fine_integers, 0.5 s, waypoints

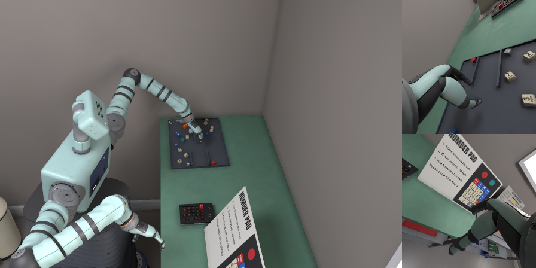R 420 -281 224, 0 0 -100, 100 0 0, 81, tips 13 -10 103, 18 89 104, 3 90 105. L 425 475 59, 5 -2 -100, -91 42 -6, 21, tips 13 -16 104, 13 -63 105, 6 -36 62. Camera 722 -985 1331, -14 76 -63, 98 21 3
42000,-28139,22389,-22204,-22211,47,8060,1260,-1037,10329,1783,8900,10427,339,8963,10528,42530,47471,5907,-16750,26153,-711,2076,1267,-1606,10418,1296,-6256,10499,564,-3629,6200

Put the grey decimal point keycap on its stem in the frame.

41979,-28136,22400,-22215,-22191,34,8060,1258,-1031,10331,1784,8896,10429,337,8961,10529,40531,40986,5973,-8504,30059,-921,2088,1280,-1599,10419,1299,-6225,10495,565,-3685,6148
